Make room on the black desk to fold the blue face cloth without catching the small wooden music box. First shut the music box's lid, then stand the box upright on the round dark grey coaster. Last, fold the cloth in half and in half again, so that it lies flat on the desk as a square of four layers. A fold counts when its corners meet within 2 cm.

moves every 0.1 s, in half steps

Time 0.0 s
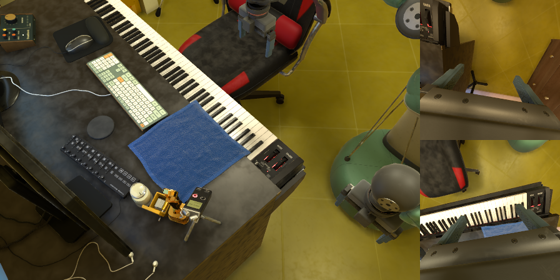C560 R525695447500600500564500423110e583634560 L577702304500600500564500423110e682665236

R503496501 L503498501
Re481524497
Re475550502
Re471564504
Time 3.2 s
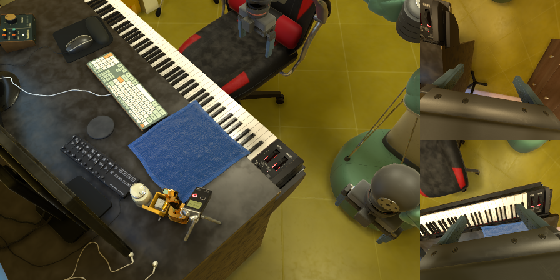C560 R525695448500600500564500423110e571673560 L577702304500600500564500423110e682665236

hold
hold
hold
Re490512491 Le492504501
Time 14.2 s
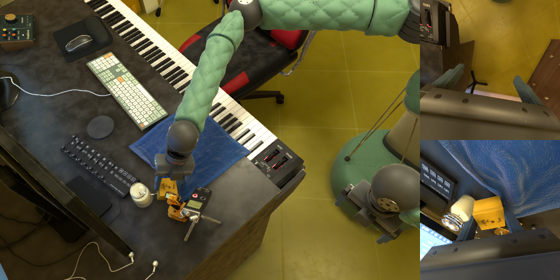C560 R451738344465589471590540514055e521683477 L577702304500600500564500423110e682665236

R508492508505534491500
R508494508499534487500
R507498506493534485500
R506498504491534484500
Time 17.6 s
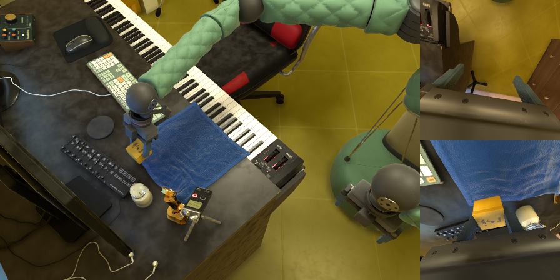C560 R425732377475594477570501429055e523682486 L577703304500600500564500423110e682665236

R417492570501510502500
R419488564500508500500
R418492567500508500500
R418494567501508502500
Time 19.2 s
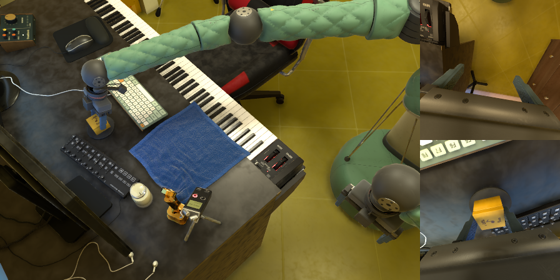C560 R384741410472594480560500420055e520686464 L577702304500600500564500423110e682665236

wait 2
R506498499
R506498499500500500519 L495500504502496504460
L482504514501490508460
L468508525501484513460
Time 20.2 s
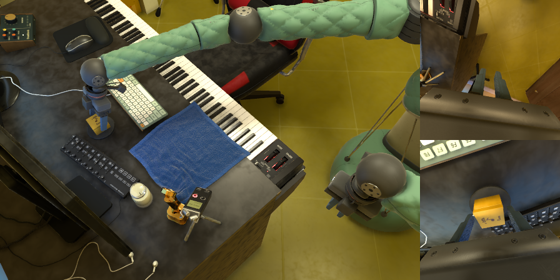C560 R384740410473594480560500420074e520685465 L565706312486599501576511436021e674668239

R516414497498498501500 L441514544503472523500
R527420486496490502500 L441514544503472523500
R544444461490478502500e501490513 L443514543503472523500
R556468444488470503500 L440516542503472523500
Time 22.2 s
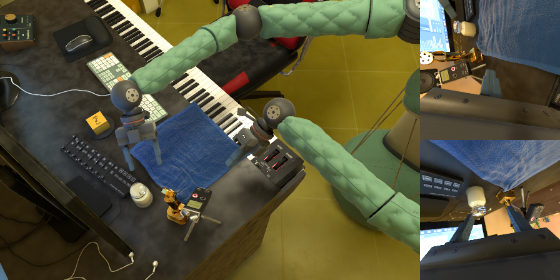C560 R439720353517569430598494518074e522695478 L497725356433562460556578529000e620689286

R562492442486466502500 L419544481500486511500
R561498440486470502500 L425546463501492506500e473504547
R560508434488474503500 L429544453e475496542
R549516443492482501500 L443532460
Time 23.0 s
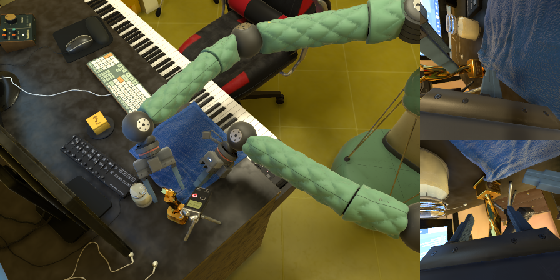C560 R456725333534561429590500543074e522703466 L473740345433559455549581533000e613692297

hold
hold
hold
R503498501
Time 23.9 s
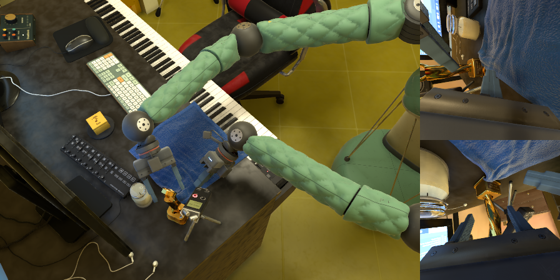C560 R455725333534561429590500543074e522703466 L473739345433559455549581533000e613692297

R508506488501500502486 L493512494
R515516476 L485528487498502501500
R518524468 L486532489
R519522470 L492522492
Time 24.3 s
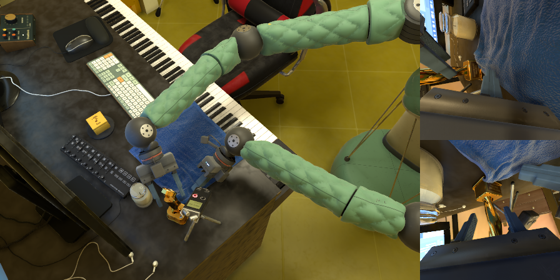C560 R457729329534562429590500543060e522705464 L471745344433559455549581532000e613694299

R518518472 L499514498
R514512478 L504512498
R510508487500498500500 L502514499
hold
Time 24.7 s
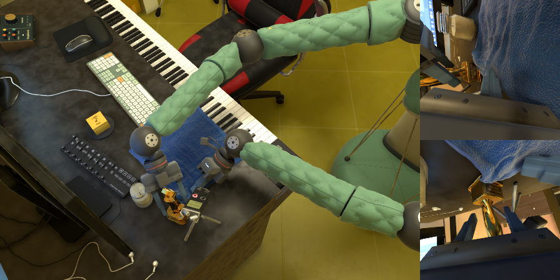C560 R460732325534562429590500543060e522707461 L470746343432557455548582531000e613695299

R502500499500500500500
hold
R502496499500500500460
R502496499500500500460
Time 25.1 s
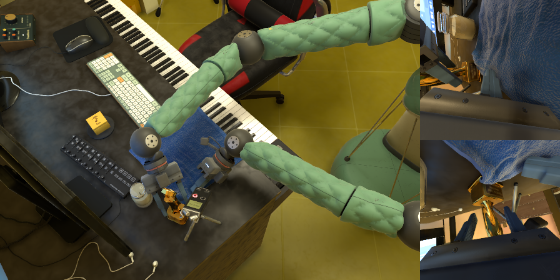C560 R460733324534562429590500544052e522707461 L470746343432557455548582531000e613696299

R502496499500500500460 L504514498
R502496499500500500465
hold
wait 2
R502496490e501498478
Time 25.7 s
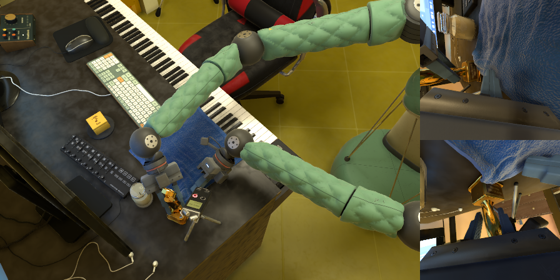C560 R460733324534562429590500544034e522707460 L470746343431557455548582531000e613696299

R504496481
R506496473
R503494477500502500500
R499494483
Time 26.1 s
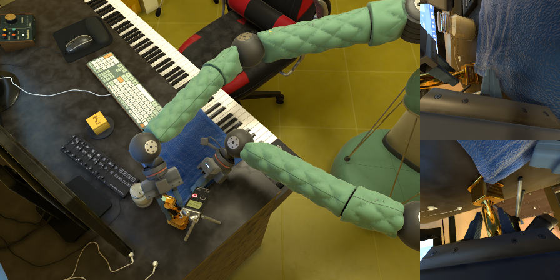C560 R460732320534562429590499543034e522706457 L470746343431557455548582531000e613695299

R497496488
R494498492
R495498494 L503514501
R495498494
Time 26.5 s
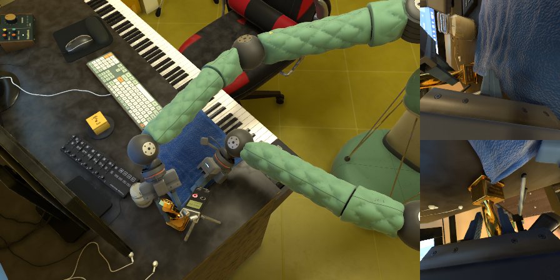C560 R459732318535561429590499543034e522706454 L470746343431557455548582531000e613695299

R495498494
R493498494
R493498494 L504514498
R495500494
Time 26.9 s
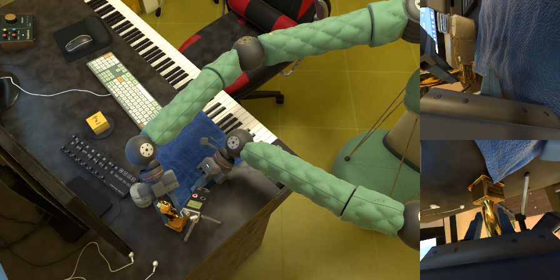C560 R458732317535561429590499543034e522706452 L470746343431557455548582531000e613695299

R495500494
R495500494
R495500494
R495500494
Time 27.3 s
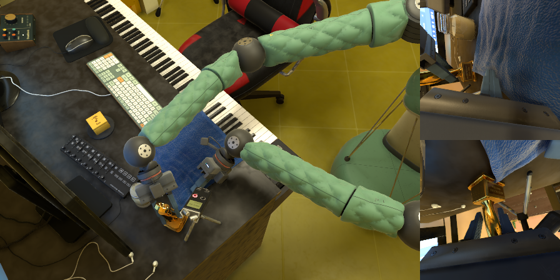C560 R457732317535561429590499543034e522706450 L470746343431557455548582531000e613695299

R495500494
hold
hold
hold
R497502497
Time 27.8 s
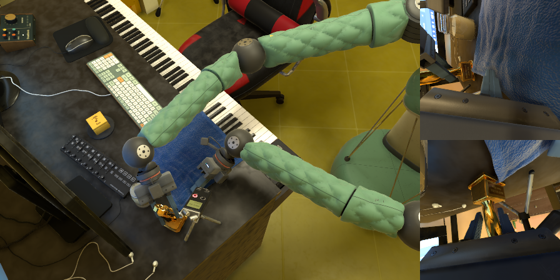C560 R456732316535561429590499543034e522706449 L470746343431557455548582531000e613695299

R496502495
R495504494
R497504493
R497506493
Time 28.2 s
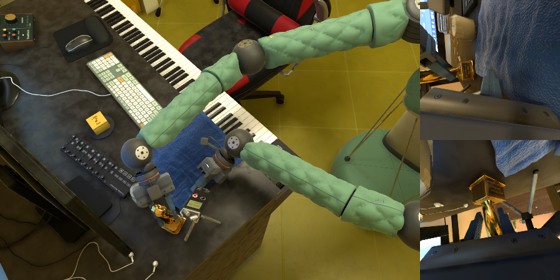C560 R455732315534561429590500543034e522706448 L470746343431557455548582531000e613695299

R498504496
R501502497
hold
hold
R505502502
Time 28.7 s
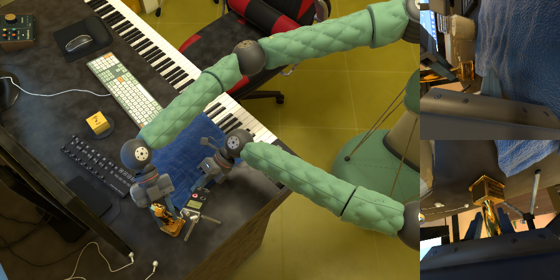C560 R454733315534561429590500543034e522706447 L470746343431557455548582531000e613695299

R509502505
R510502507
R511500504
hold
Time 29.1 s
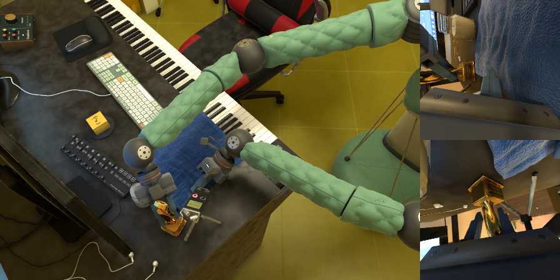C560 R456733316533561428590501543034e522706449 L470746343431557455548582531000e613695299

hold
hold
R503498501500500500522
hold
hold
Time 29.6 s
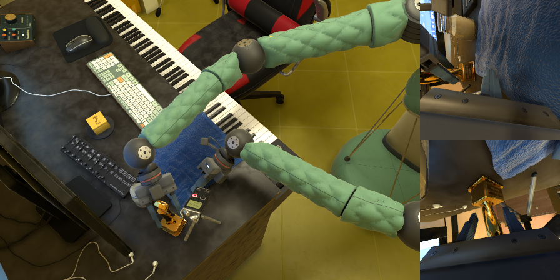C560 R456733316534561428590500543056e522706450 L470746343431557455548582531000e613695299

hold
R503496501
hold
R498490510
R490476526e496486495
R484460547
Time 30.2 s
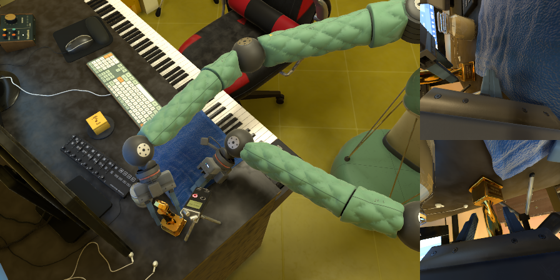C560 R455731318534561429590500543056e522705452 L470746343431557455548582531000e613695299

R482450563502500504500
R493458578503502512500 L503514501
R509470590503504523500
R523482601505506531500e510490620
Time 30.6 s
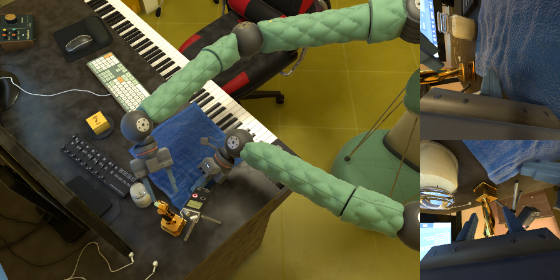C560 R453723335527565429591508541056e522701469 L470746343431557455548582531000e613695299

R531488600506506532500e518486623
R533492604507506534500e524484623 L504514498
R533496599508506534500e529482614
R531496600507506534500
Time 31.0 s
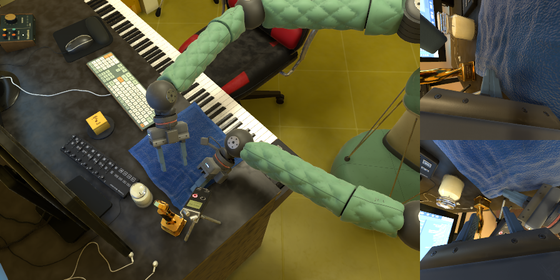C560 R459722356506573432588528538056e528696497 L470746343431557455548582531000e613695299

R531496600507506536500
R528500597507506534500 L507502501
R524504592507506534500 L511482504
R518510590507506534500 L523464516
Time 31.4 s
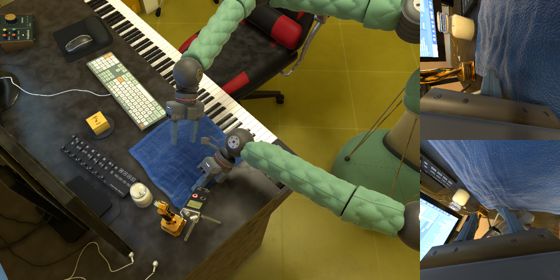C560 R465723377483574436580549535056e538692522 L471745344432558455549582531000e613695299

R516512589507506536500 L541452534
R513514584507506536500 L559464555
R508520582507506536500 L572486569501500502500
R503526575507506534500 L576502578
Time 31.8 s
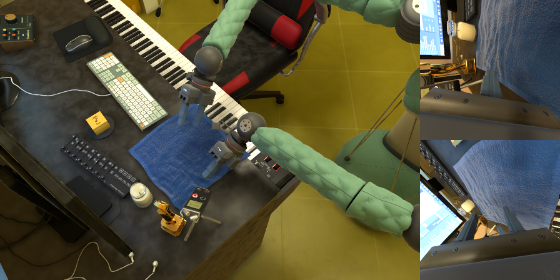C560 R467727396460570441565567535056e550687540 L482738354432558455548582532000e614691296

R498532575507508534500 L577508580
R499534572507508534500 L575508580498498501500e485492526
R500532568506506532500 L576508578e484474527
R504530553504504524500 L564512566e485488526
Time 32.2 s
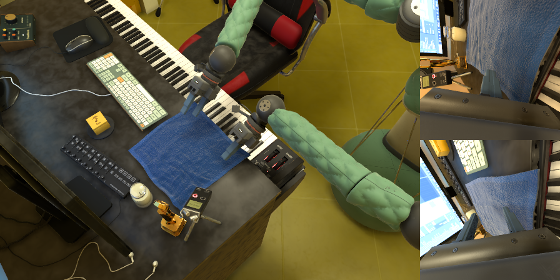C560 R466734411441560446549580535056e559682551 L498740371431557455547582531000e613688298

R508536534504502514500 L545526541e491514519
R512528517 L525530522
R515518509 L517524514
R519496513 L517506514
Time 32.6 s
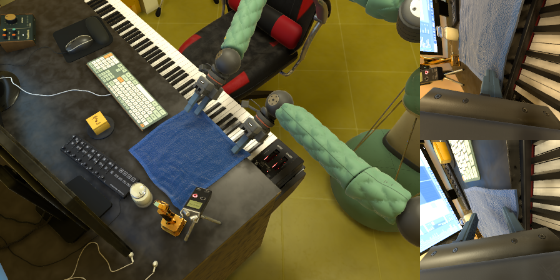C560 R468740416437557448544582536055e563681554 L504745377432557455548582532000e612690300

R528480523 L520488515
R539482533 L529480522
R554502542 L544474531
R556520543 L550480534
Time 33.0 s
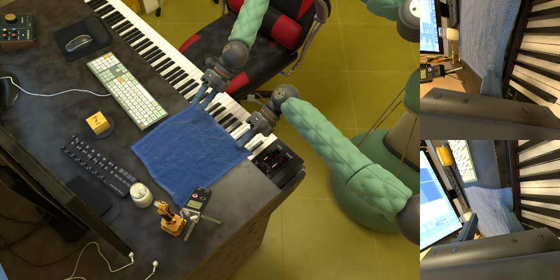C560 R476739423437557448545582536056e570676560 L510743382432557455548582531000e612689300

R547520536 L546490530e494492511
R529512520e513496510 L530498519e493488514
R514504507 L514500507e495492509
hold
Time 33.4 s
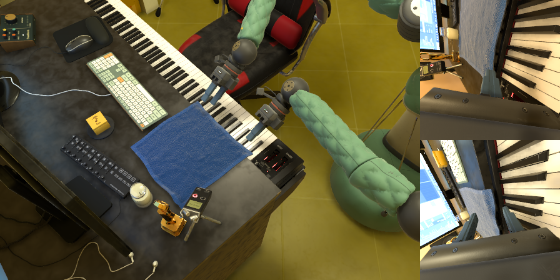C560 R483742428437557448544582536056e574673563 L517742387432557455548582532000e611686301

hold
R502496499
hold
hold
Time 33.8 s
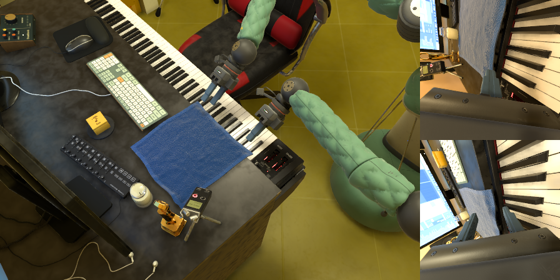C560 R483742428437557448545582536056e575673563 L517742387432557455548582532000e611686301

hold
hold
R504496498501500502484 L502496499500500500540
hold
hold
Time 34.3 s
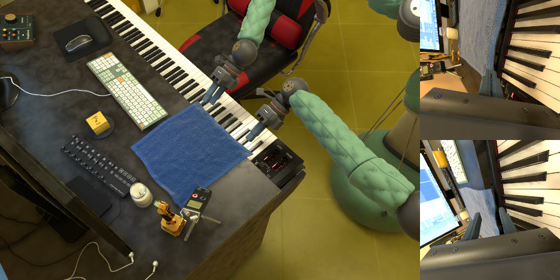C560 R483742428437557448544582537040e574673563 L517742387432557455548582532012e611686301

hold
hold
hold
R499504498 L497504499
